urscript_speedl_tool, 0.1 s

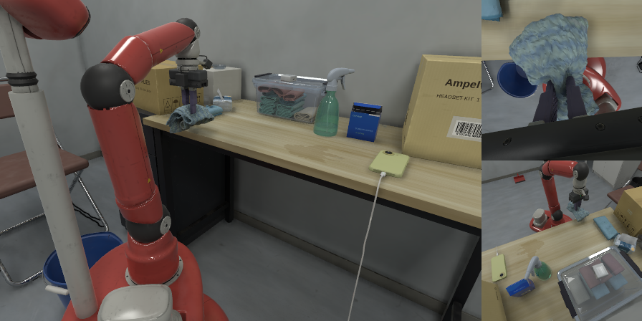R -156 228 902, 1 100 -1, 91 -1 -42, 13. Camera 1062, 1 41 91, 100 -2 0

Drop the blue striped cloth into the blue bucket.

speedl(in_tool([-0.046, -0.240, 0.003, 0.07, 0.04, -0.21]), a=5)
rq_move(239)
